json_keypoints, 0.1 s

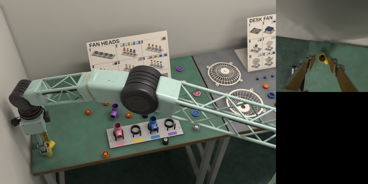R 1003 -489 886, 0 0 -100, -1 -100 0, 58. Base. Camera 758 382 2144, -14 -64 -75, -98 22 -1
{"arm": {"points": [1003.4, -489.3, 1006.0, 1003.5, -449.8, 886.1, 1003.0, -527.9, 885.8]}, "base": [0.0, 0.0, 0.000]}

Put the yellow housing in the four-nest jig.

{"arm": {"points": [1002.9, -489.0, 1000.2, 1003.3, -449.7, 880.3, 1002.9, -527.7, 880.1]}, "base": [0.1, 0.0, 0.000]}
